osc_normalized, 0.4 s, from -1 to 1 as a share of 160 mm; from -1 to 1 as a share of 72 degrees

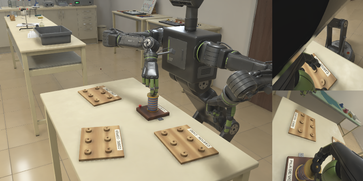R 302 115 118, 0 0 -100, 49 87 1, 19, tips 7 31 123, 25 63 125, 7 66 125, -10 42 56, -22 42 51. L 266 518 136, 0 0 -100, 35 94 0, 55, tips 15 -12 124, 24 -81 125, 7 -82 126, -9 -40 66, -21 -39 59. Base. Camera 908 1089 605, -43 -81 -39, -89 46 0

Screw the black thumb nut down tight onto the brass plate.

[0.000, -0.001, 0.000, 0.002, 0.001, -0.020, 0.92, 0.020, -0.012, 0.006, 0.000, 0.000, 0.000, 0.000, 0.000, 0.000, 0.000, 0.000, 0.000, 0.000, 0.000, 0.000, -0.001, -0.002, 0.002, 0.000, 0.000, 0.000, -0.15, 0.000, 0.000, 0.000, 0.000, 0.000, 0.000, 0.000, 0.000, 0.000, 0.000, 0.000, 0.000, 0.000, 0.000, 0.000, 0.000, 0.000, 0.000]
